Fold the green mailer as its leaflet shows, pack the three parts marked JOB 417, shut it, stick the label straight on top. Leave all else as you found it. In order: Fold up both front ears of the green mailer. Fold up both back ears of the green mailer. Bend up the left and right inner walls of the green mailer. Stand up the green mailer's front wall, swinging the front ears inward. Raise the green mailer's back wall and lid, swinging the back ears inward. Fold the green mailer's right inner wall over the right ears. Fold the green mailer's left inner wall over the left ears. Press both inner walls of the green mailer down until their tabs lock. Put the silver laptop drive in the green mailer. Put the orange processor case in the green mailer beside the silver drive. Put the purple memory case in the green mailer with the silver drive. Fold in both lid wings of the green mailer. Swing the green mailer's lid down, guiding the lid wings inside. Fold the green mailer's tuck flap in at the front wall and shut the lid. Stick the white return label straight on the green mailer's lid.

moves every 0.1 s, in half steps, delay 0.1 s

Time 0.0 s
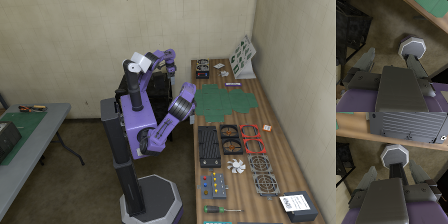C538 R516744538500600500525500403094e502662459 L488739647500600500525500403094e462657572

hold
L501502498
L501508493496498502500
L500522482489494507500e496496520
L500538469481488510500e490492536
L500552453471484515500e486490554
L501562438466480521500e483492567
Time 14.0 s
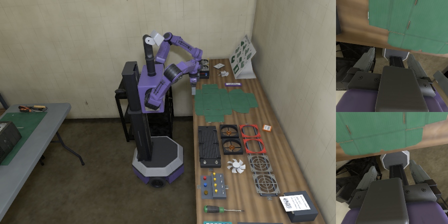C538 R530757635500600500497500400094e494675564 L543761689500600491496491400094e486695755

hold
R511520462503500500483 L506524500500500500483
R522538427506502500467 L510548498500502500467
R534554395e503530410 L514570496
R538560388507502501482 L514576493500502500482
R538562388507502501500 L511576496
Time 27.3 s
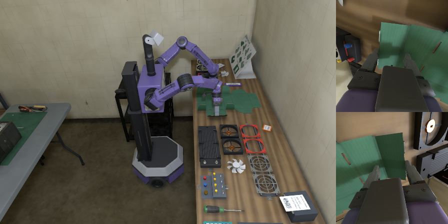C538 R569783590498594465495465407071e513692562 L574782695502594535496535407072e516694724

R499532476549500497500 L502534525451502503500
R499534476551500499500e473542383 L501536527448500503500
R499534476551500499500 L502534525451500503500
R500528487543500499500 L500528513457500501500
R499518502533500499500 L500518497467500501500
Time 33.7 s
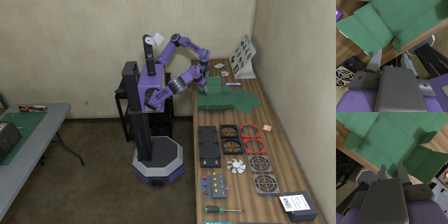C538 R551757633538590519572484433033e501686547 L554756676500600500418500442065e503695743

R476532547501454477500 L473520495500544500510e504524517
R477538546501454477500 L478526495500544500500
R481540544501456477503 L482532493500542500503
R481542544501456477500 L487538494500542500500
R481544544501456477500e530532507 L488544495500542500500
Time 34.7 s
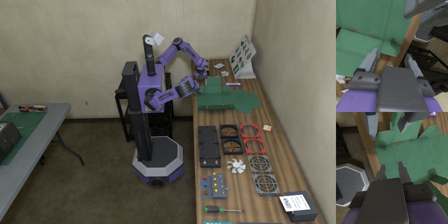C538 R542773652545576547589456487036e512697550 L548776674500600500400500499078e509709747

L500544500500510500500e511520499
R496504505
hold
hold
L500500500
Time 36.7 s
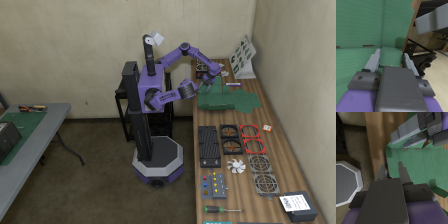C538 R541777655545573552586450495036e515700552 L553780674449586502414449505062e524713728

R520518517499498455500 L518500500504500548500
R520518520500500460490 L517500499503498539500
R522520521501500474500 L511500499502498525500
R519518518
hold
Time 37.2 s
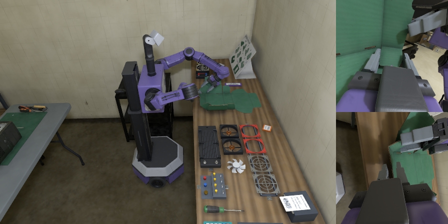C538 R545781659561560551571430496026e520707558 L557779674428569503431427504062e529717715

hold
L497502500
R500500500500500500474
hold
hold
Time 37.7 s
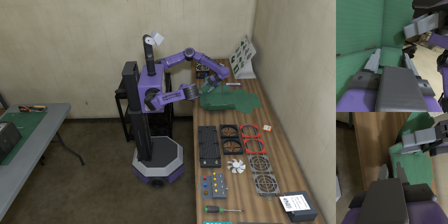C538 R546781660562559551570429496004e521707559 L557779674427569503431427504062e529717715

hold
L500502500502500501516
hold
hold
R500502500
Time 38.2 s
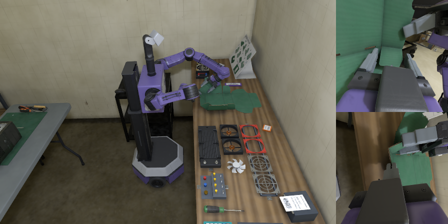C538 R546781660563559551570428497003e521708559 L557779674427568504432427504078e529717715

L514482499498500499500
L544452498500500494500
R503500500501500511500 L571436497500500484500
R508496499501500524500 L584444497500500472500
R514492499502500538500 L584462497498500462500
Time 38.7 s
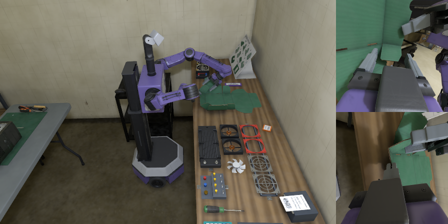C538 R546781660561560551571430497003e520706559 L564772673430572504428430504078e529714708

R517490499501502545500 L585474499496500455500e500498497
R520490498501502548500 L587480500496500452500
R520492498501502548500e480466499 L588484501497500451500
R523494498503502549500 L587490500499500452500
R523494498504502548500 L588498498499500452500
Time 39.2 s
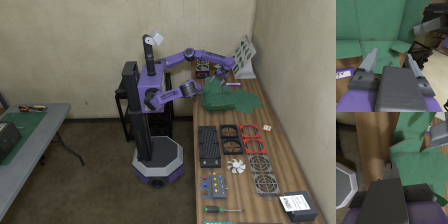C538 R550779659541575552589454496003e516699557 L581767673456590502410456505078e529714707

R524496499502502547500 L588508496497500451500
R524498499502502547500 L589516497497500451500
R524502499503502549500 L582536496498500453500
R523504498503500549500 L569562499498500459500
R517506499502500541500 L550586500499500467500e503524531
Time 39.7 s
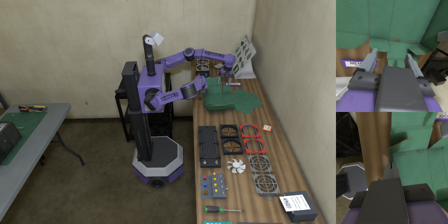C538 R554777659515583553599485495003e519707555 L598770672487599501401487505078e529714708

R510510501502500525500 L527596502500502479500e504532532
L512580502e505530522
L503550500500502494500e502518513
R499512502
hold
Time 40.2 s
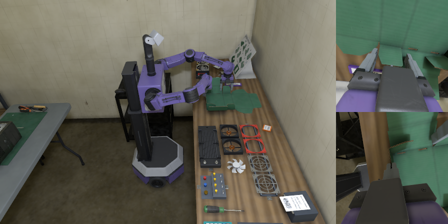C538 R556777659504584554600499495003e521711555 L602785672499600500400499505078e530719712

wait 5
L503502500
hold
hold
hold
L502502501500500500480
hold
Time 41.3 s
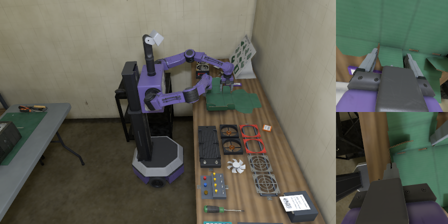C538 R556777659504584554600499495003e521711555 L603785672500600500400500506078e530719712

hold
L500502500
L500502500498500499500
L496498499499500486494
L494494498498500472500
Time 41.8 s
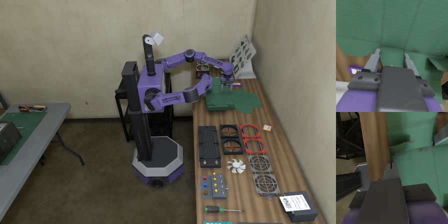C538 R556777659504584554600499495003e521711555 L603785672502600500400502505063e530718714

L490490497497500461500
L485490496498500456500
L484490494496500455500
L482490493496500455500
L482492493496500455500e464468546
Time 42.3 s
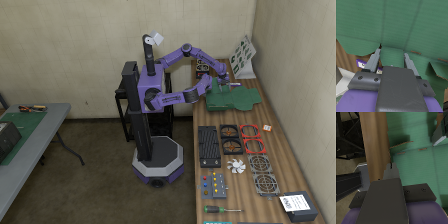C538 R556777659503584555600499495003e521711554 L601783672531595500405531505063e522708726

L481492492495500459500
L472490492496500483500
L465488494497500513510
L456484497499500536503
L455486501500500547500
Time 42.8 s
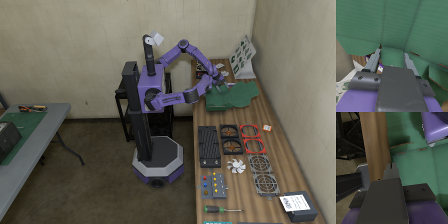C538 R556776659503584555600500495003e521711554 L597780671546589498411546505074e518704731

L452490501499502551506
L455490501499502554510
L456490502496502554500
L459488502492502553500
L461494503488502542500
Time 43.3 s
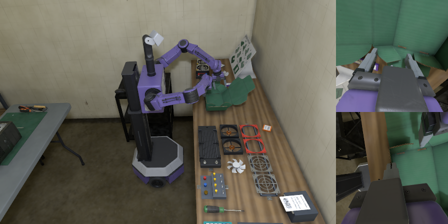C538 R555777659503583555600500495003e521712554 L588775671515599497401516505079e520704728

L461502503487502528500e501516517
L461510503486502517500
L461514503487500510500
L461520503486500507500
L463522503486500507492
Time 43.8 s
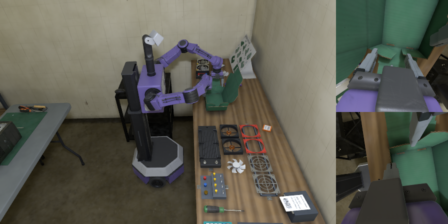C538 R555777659503583555600500495003e521712554 L581773672502599487400503505078e517705734

L471520504
L480516502
L489514501499500507487
L490514499500500506500
hold
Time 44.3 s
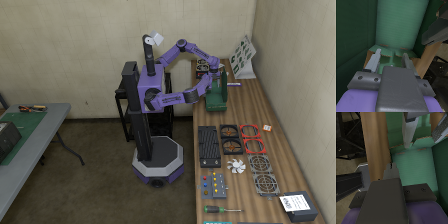C538 R556777659502583555600500495003e521712554 L576775672501598482400502505058e515706737

hold
L494510498
L495510493
L495510490
hold
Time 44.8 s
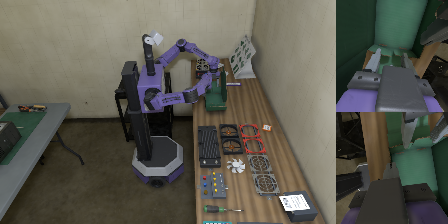C538 R555777659503583555600500495003e521712554 L576775671501598483400501505058e515705737

hold
L498512499
hold
hold
R504510501497500500524
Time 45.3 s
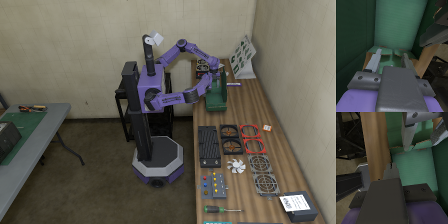C538 R555777659503583555600500495003e521712554 L575775670500598483400501505058e516705737

R504500498499502502500
R504464485502510501500
R506424465506522502500
R508420441509532505500e455458436
R514438425510540506500e448468425
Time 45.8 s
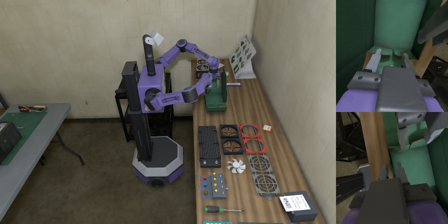C538 R556768654507582556599501486027e517707549 L575775670500598482400501505058e516705737

R516460414512544508500e445480419
R519470409512546508495e441484421 L500510500
R518472408513546506500e437488423 L500508500
R519474409512546508497 L500506500502500501508
R519476409512546508500 L500502500
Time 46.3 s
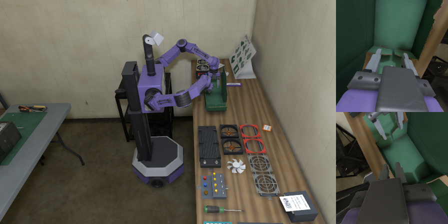C538 R560761636522578559589509455019e505703533 L575775670500598482400500505059e516705736

R524480410512546508497 L500502500502500501515
R528486408513546506500
R532490409513546506497 L499510502499500502500
R535494409512546508500e448514456
R537496410512546508500
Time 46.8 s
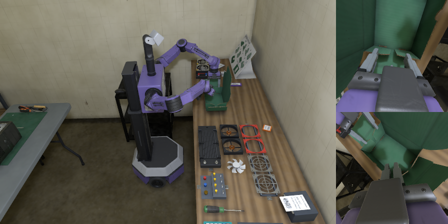C538 R565758617538573556569518430013e492703522 L575774670499598482400500505074e516705736

R537496410512546508500
R537496410513546506500
R537496410513546506500
R537498410512546508503
R535502409512546508500
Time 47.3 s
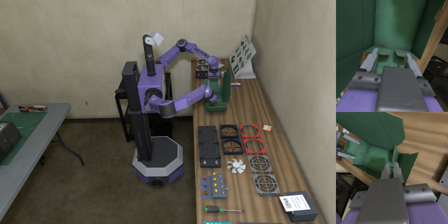C538 R572757598552570549542529414016e483706516 L575774670499598482400500505074e515705737

R531510408512546508495e467520477
R524520410512546508500e467526477
R520530412512546508500e470530477
R516546419512546508500
R514564431512544505500
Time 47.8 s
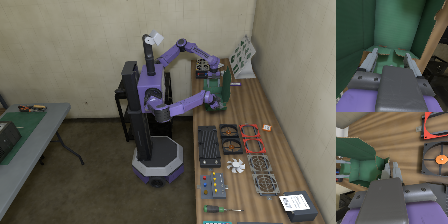C538 R577761579562570536510539408011e476711511 L575774670499598482400500505074e515705737

R512588468507534504500
R506602505
R502582523502508501500
hold
R499516507
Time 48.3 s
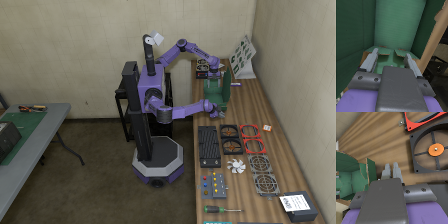C538 R579777577566570529495542409011e480712512 L575774670499598482400500505074e515705737

hold
hold
hold
R503492521
R503484542
R505476559500498500500
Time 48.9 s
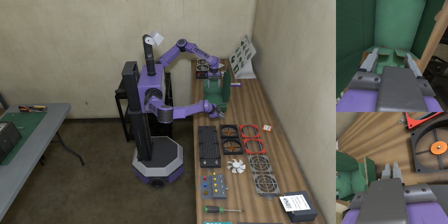C538 R579777580566569529495542409011e482711513 L575774670499598482400500505074e515705737

R504472564
R504464566
R504454569500498500500e530462536
R503452574e532460540 L502512501
R502460578500500500508e535462545 L502514501502500501491
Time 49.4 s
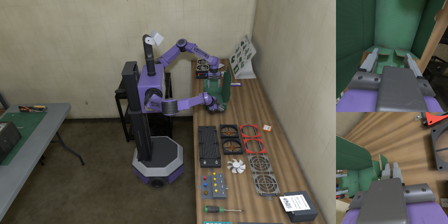C538 R580769594566569530496542409010e489703521 L575774670499598482400500505074e515705736

R504476579 L502518501
R502494578500500500510 L499520502502500501482
R503508571
R504520561502498501509
R504532545
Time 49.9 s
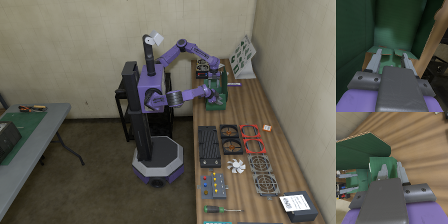C538 R580767609566569529496542409037e497697531 L575775670499598482400500505056e516705736

R503538531500500500509 L502512501
R503540531494500500500
R501534535486500501500
R503538534475498502500 L502512501500500500500
R502542523466498503497
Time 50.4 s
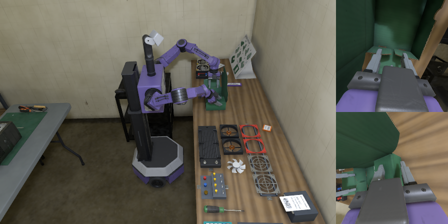C538 R580773616566571526496537407047e505697539 L575775670499598482400500505056e516705736

R502546510461500503500
R502546501459500502500
R503544497459500502500e529490571
R502540491459500502490
R500528482459500502500
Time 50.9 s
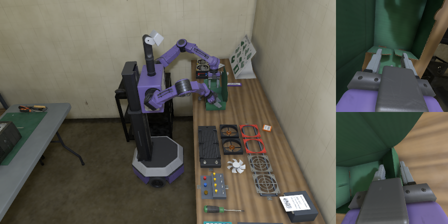C538 R580782617565576505496510401034e511693554 L575775670499598482400500505056e516705736

R501514474462500502500
R501504477472500502500
R501502483483500501500
hold
R502502491497502500475 L501514498
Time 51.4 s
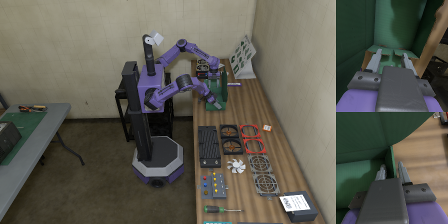C538 R580784614564576491497492400035e512691561 L575774671499598482400500505056e516705736

hold
hold
R503504503497500500500
hold
R503508500493500499500
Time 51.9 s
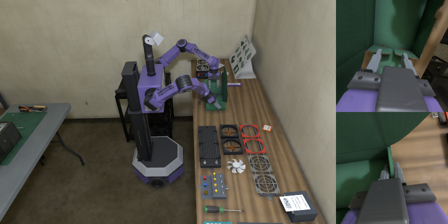C538 R580783613564577493497493400016e511691559 L575775670499598482400500505056e516705736

R504516498
R503524500
R503532500498502499500
R502540504506502500500
R502544507512502502500
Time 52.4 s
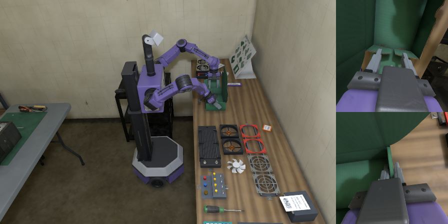C538 R580784613565576492496494400015e512691560 L575775670500598482400501505056e516705736

R501542508510500503500 L503512503
hold
R503534505
hold
hold
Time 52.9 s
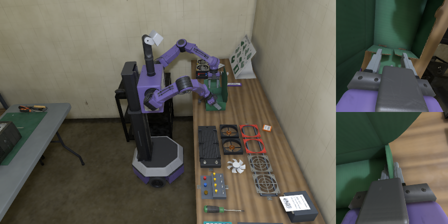C538 R580786613563578496495499400013e512693558 L575775670500598482400501505056e516705736

hold
hold
R505512504495498496500e506506505
R506496502490498497500e501496508
R505492497480498496500
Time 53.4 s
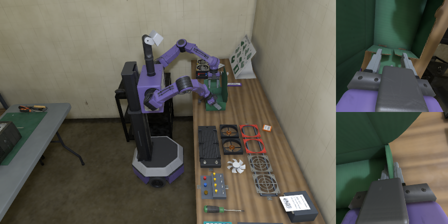C538 R580786613563578495496497400013e512693558 L575775670499598482400500505056e516705736

R505492494473498498500
R504498495480500496500 L503512503
R504506498493500496500
R504518501501502496500 L503512500
R504524501504502495500
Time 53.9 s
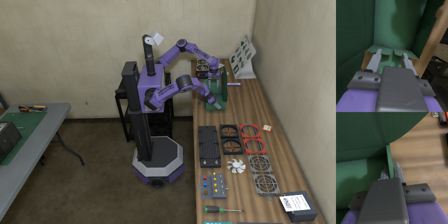C538 R580785612563578492497491400015e512692560 L575775670499598482400500505056e516705736

R505526504507502495500
R504530508511502496500
hold
R505530507505500497500 L503512503
hold
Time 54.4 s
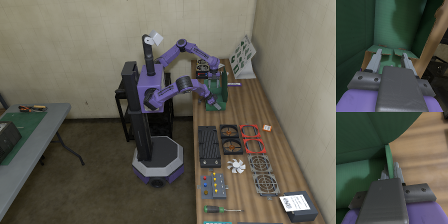C538 R580786613563578496496498400013e512693558 L575775670500598482400501505056e516705736

hold
hold
hold
hold
hold
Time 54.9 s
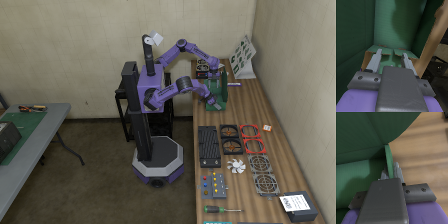C538 R580786613563578496495499400013e512693558 L575775670500598482400501505056e516705736

hold
hold
hold
hold
hold
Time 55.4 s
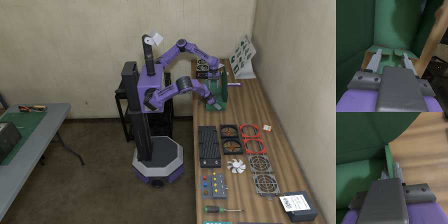C538 R580786613563578496496499400014e512693558 L575775670500598482400501505056e516705736

hold
hold
hold
R505518507501498496500 L505486504494486500500
R505508507 L505460504487472500500e479490522
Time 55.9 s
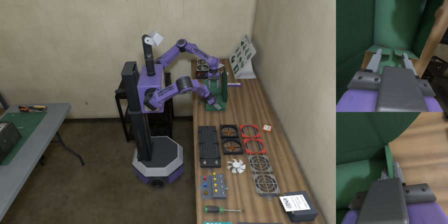C538 R580786613563578496496499400014e512693558 L575774670500598482400500504056e516705737

R505506507 L505436504482460500500e468484531
R505506504501500496500 L505426507479456500497e464484533
L504436514479454500500e462486536
L508450525480456499500e461494540
L509470536480456499491
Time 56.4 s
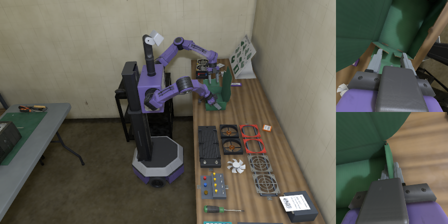C538 R580786614562578498497500400013e512693557 L575761672508595469404499473053e508702744

L512482547479456500482
L512490554479456500500
L513492556479456500491
L512494557480456499500
L513494558480456499491
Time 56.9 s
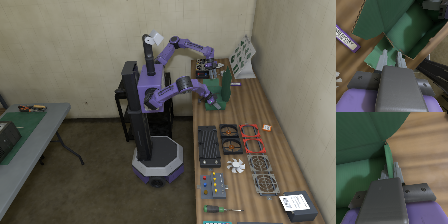C538 R580786614562578498497500400013e512693557 L578758683520589460417493445026e499705754

L512494560480454499500
L513494558480454499493
L512498557480454499500
L513504556480456499500
L513512556479456500500e459540533
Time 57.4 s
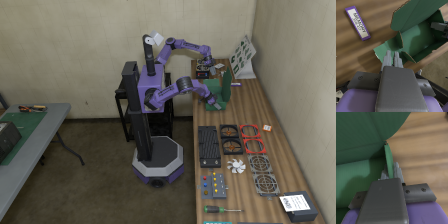C538 R580786614562578498497500400013e512693557 L580757695535583456439484423010e489710762

L514516554479456500500e460544532
L514522554479456500500
L516522553480456499500
L514526551480456499500
L512530547480454499500
